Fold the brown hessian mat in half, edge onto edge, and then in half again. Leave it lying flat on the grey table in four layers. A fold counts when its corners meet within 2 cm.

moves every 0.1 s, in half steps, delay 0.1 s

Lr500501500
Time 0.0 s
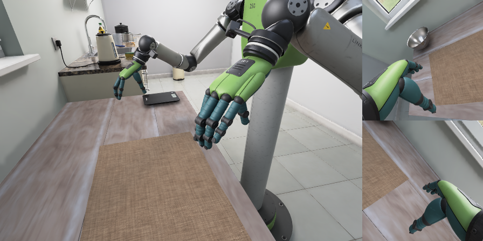C529 R442575455500600500415500448096t515488623i521606624m504606625r487607622l472604602e508560532 L521549335499600499585501553096t515512623i521394624m504394625r487393622l472396602e616544341

R507502496t500506501i500494501m500494500r500494500l500496502 L500506500500502500500t500494501i500506501m500506500r500506500l500504502
R519506492t500511501i500489501m500488500r500488500l500491504 L501514497500506500500t500489501i500511501m500512500r500512500l500509504
R536514482500498500500t500511501i500488501m500488500r500488500 L505528494500510500500t500489501i500512501m500512500r500512500
R553520475500496500500t500512500i500488500m500488500r500488500 L506542494500514500500t500487500i500512500m500512500r500512500
R570524468500496500500t500512500i500489500m500488500r500488500l501495503 L508554491500518500500t500488500i500511500m500512500r500512500l501505503
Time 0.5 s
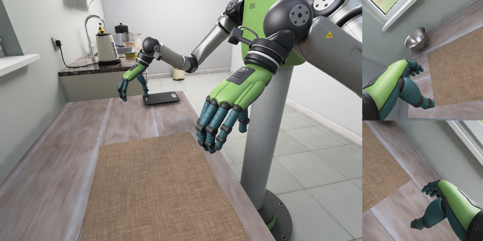C529 R449577452500600500415500447078t515500624i521592626m504593625r488593622l472596606e511563532 L522555334500600499589501546077t515499624i521408626m504407625r488407622l472404606e620545342

R581528462500496500500t500512500i500489500m500488500r500488500l501491503 L509564489500522500500t500488500i500511500m500512500r500512500l501510503
R584528461500494500500t500512500i500489500m500488500r500488500l501487503 L509566489500524500500t500489500i500511500m500512500r500512500l501513503
R586530461500494500500t500506500i500498500m500499500r500495500 L509568489500524500500t500494500i500502500m500501500r500505500l500509501
R584530459499494498500t501515498i500494499m500498499r500496500l500493500 L509566489500524500500t501485498i500506499m500502499r500504500l500507500
R584530459499494498500t500501500i500498500m500497500l500498500 L509568489500524500500t500499500i500502500m500503500l500503500
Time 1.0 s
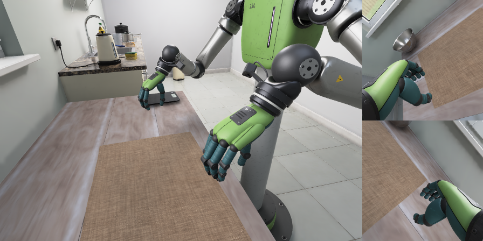C529 R475586440500600500419500442046t515519624i521579625m504581625r488579622l473581609e520571529 L525575330500600499597500523045t516481624i521421625m504419625r488421622l473419609e629547345

R584530461500496500500t500504500i500495500m500496500l500498500 L509568489502524499500t500496500i500505500m500504500l500502500
R586530461500496500500t501512498i500491499m500493499 L509568489503524501500t500488498i500509499m500507499
R582532460499494498500t500498500i501500500m500499500 L507568489501524502500t500502500i500499500m500501500
R575536464i500503500 L506570492500522500500i500497500
R558544470500496500500 L502568493500516500500
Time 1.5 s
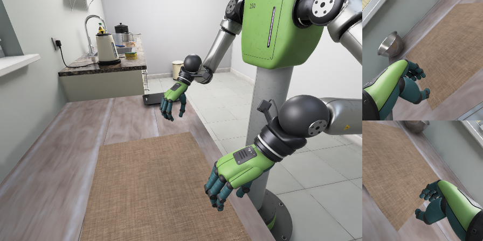C529 R495594431500600500421500439040t515521624i521575625m504576625r488578622l473580609e531578524 L526592328500600500600500503040t515479624i521424625m504424625r488422622l473420609e632550348

R537552476 L498570492500512500500
R513550488 L494560495
R501540496e505502509 L493542498498502501500
R497522499 L496522499
R498508501 L498508501500500500500
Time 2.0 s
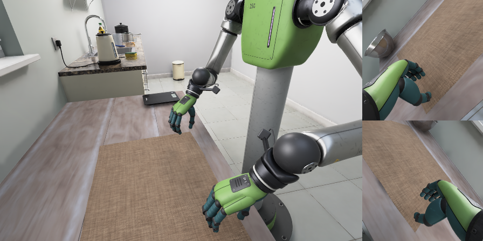C529 R499605427500600500422500438046t515517624i521578625m504577625r488578622l473580609e535579524 L525605326500600500600500497045t515483624i521422625m504423625r488422622l473420609e629554351

L500502500
hold
hold
R497506499 L500504500
R497514497 L499512498
R499522496 L499518498
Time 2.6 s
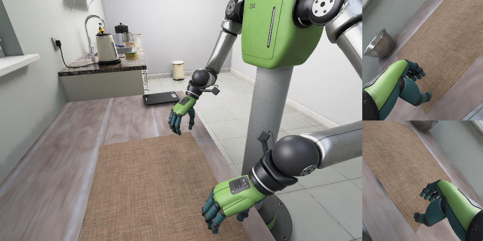C529 R499607427500600500422500438046t515517624i521578625m504577625r488578622l473580609e535579524 L525607326500600500600500497045t515483624i521422625m504423625r488422622l473420609e628555351

R499526496 L501522497
R499526496 L501522497
R499522496498500501500 L499520498
R497518499 L500518500
R498516501 L500516500
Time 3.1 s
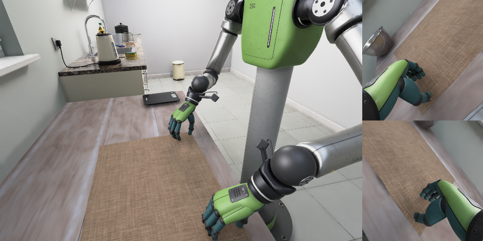C529 R499613426500600499422500438046t515517624i521578625m504577625r488578622l473580609e537580525 L525612326500600500600500498045t515483624i521422625m504423625r488422622l473420609e627557353

R500510500 L500510500
hold
hold
R500504500 L500506500
R500508500 L500510500
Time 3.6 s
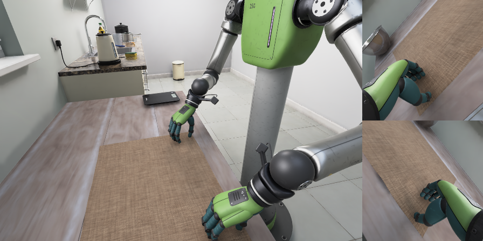C529 R499615426500600499422499438046t515517624i521578625m504577625r488578622l473580609e537580525 L525613326500600500600500497045t515483624i521423625m504424625r488422622l473420609e627557353

L502510499500500500500m500499501
Lm500498501
hold
Lt499500501
R501506502 L503510501i500499501
R506506513t500499501 L505508511m500497501
R510506526 L510508524t499501500
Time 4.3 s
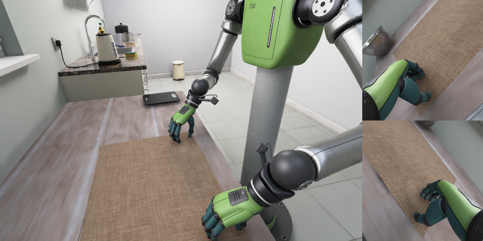C529 R499615427500600499422499438045t515518624i521578625m504578625r488578622l473580609e538580526 L525613326499600500600501498045t514483625i521423626m504423625r488422622l473420609e628557353

R517506543 L516508543500502500500
R523506556502502499500 L522508556t501502500e533508517
R528508563t499496500 L525508561501502497500e534510521
R528508564500502500500 L524508564501502497500
R529506566t498495500 L525508566t501503500i500501499
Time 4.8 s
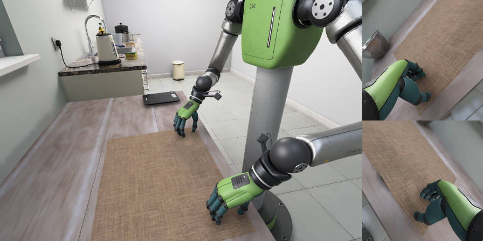C529 R505615441500600499421499439044t516519624i521578625m504577625r488578622l473580609e543580539 L530613340499600499600501496046t515483625i521422626m504422626r488422622l473420609e636558357

R529506566 L525506566501502497500
R528506564t498495500e519482569 L525506566m500499500
R528506564500502500500e519478569 L525506566502502499500t501502500
R528506564t499495500 L525506566502504499500t501501500
R529506566502502499500 L525506566
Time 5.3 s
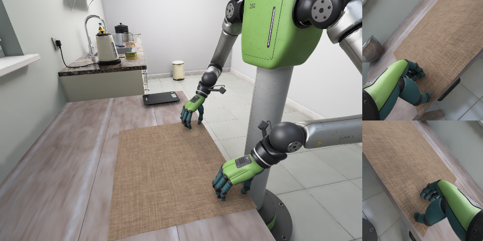C529 R512615458500600499420499440045t515517624i521578625m504577625r488578622l473580609e549575558 L536614357499600500600501494047t515484624i521423625m504422625r488422622l473420609e644560363

R528506564t499495501 L521504562t501500500
R527506561500502500500m500501501 L523504560m500500501
R521506548t500501500r500498500l500499500 L519504548
R516504533t501508499i500497500m500499500r500495500l500495500 L513502534502502499500t499499500
R517496520499502503500t502514498i500495499m500497499r500495500 L514496519503502501500
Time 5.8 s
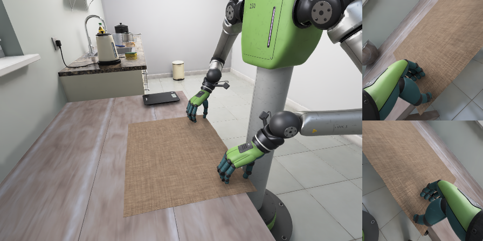C529 R519615472499600499419498441046t515517624i521577625m504577625r488575622l473577609e554568572 L541614371498600500600502493047t515484624i521423625m504422626r488422622l473420609e650561369

R518488511495504506500t501515498i500493499m500496499l500496500 L519488509502498508500
R521488508486510509500t500497500i500502500m500501500r500504500l500504500 L525488505505494515500
R526496509478516511500i500504501m500502501 L529496506509490522500
R528502510475518514500 L531504505510488526500m500501499
R528506508473518515500e575482521 L528508504510488524500
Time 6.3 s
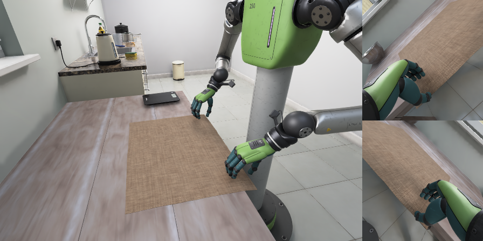C529 R524614474489598485414483451045t515517624i521577625m504577625r488578622l473580609e568564578 L547612372482598505598518500046t515484624i521423625m504422626r488422622l473420609e663557375

R521508508473518515500 L524508503510488524500
R519508507475520514500 L520508502510486524500
R514508506478520515500 L517510501510486524500
R509508503478522515500 L511510501510486524500
R505510503478522515500e572498476 L506510500509486522500
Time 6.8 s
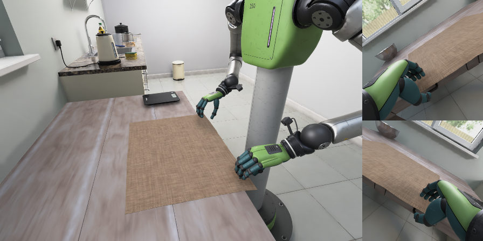C529 R529616475470589465411460477046t515516624i521577625m504577625r488578622l473580609e590561577 L551614373457590510590541516046t515484624i521423625m504423625r488422622l473420609e671551378

R501508502478522515500 L502508499507486523500
R496508501478522515500 L497510499507486523500
R493508498478522515500 L493510498507484523500
R486508496480522517500 L487508498507486521500
R480506496482520516500 L480506498505488522500e481516491
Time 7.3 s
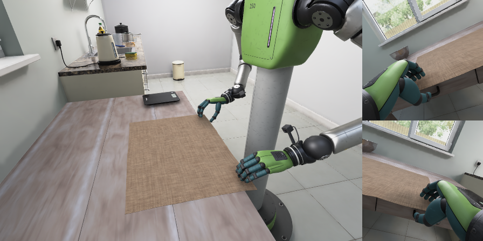C529 R526618474451576457416447501046t515516624i521577625m504577625r488578622l473580609e600564569 L549616373440579509578556530046t515484624i521423625m504423625r488422622l473420609e670550375

R477504494489512512500 L477506494503492516500
R477502494494506508500 L477504494500496508500
R487502498 L485500498499498504500
hold
hold
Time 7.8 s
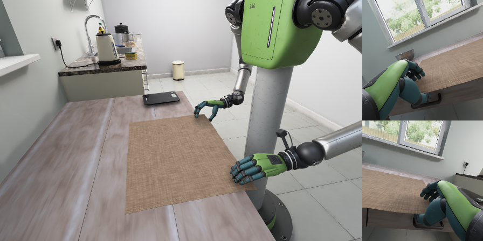C529 R522618473444570456419441510046t515516624i521577625m504577625r488578622l473580609e598567566 L545617372433574507571562533046t515484624i521423625m504423625r488422622l473420609e666553375

hold
R500498500t500505500i500495500m500495500r500495500l500496500 L502500499t500495500i500504500m500504500r500505500l500505500
R502496499 L502498499
Ri500495500m500495500r500495500 L502498499i500504500m500504500r500505500l500505500
R503498501t500504500i500495500m500495500r500495500l500496500 L504498499t500496500i500504500m500504500r500505500l500505500
R503496501i500495500m500495500r500495500l500496500 L504498499t500496500i500504500m500504500r500505500l500505500
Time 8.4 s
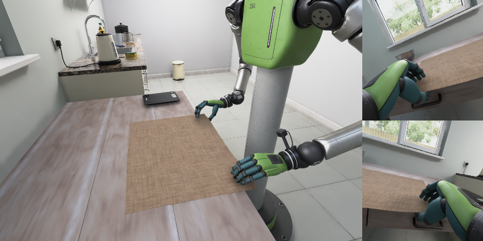C529 R522617473444570456419442510035t515521624i521571625m504571625r488572622l473576609e599567566 L545616372433574507571562533036t515479624i521428625m504428625r488428622l473426609e667553375

R502496499t500503500i500495500m500495500r500495500l500496500 L504496501t500496500m500504500r500505500l500505500
R502496499t500503500i500495500m500495500r500494500l500496500 Lt500496500i500504500m500504500r500505500l500505500
R504496501t500503500i500495500m500495500r500497500l500496500 L503496501t500496500m500504500r500505500l500505500
R504496501t500503500i500494500m500495500r500501500l500495500 L504496501t500496500i500504500m500504500r500505500l500505500
Rt500504500i500494500m500495500l500495500 L504496501t500496500i500504500m500504500r500505500l500505500
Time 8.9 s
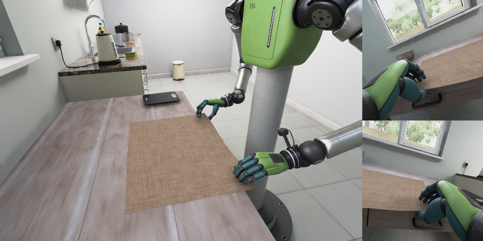C529 R523616474444570456419442510023t515525624i521563626m504564625r488566622l472569609e599566566 L546615372433574507571562533024t515473624i521433625m504434625r488436622l472434609e668552375

R503498501i500494500m500495500l500495500 L502496499t500495500m500504500r500505500l500505500
R504496501t500504500i500494500m500495500l500494500 L502496499i500504500m500504500r500505500l500505500
R504496501t500504500i500494500m500495500l500494500 L504496501t500496500i500504500m500504500r500505500l500505500
R504496501t500504500i500494500m500495500l500494500 Lt500495500m500504500r500505500l500505500
Rt500504501i500494500m500495500l500494500 L503496501t500495500i500504500m500504500r500505500l500505500
